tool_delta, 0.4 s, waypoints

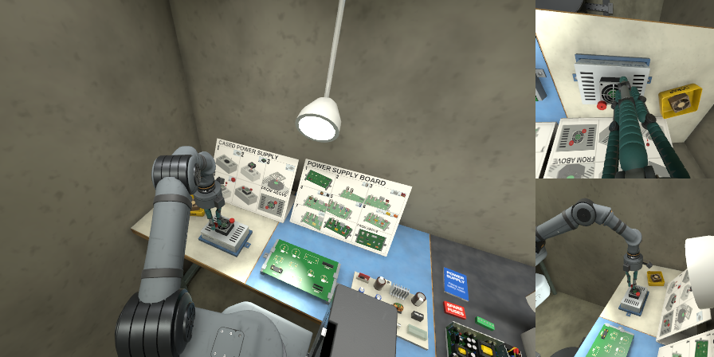R -215 768 614, 0 100 0, -93 0 -36, 21. Base. Camera 872, 0 65 76, 100 0 0

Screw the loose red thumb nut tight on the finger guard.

R500499500500500501515 B500500500
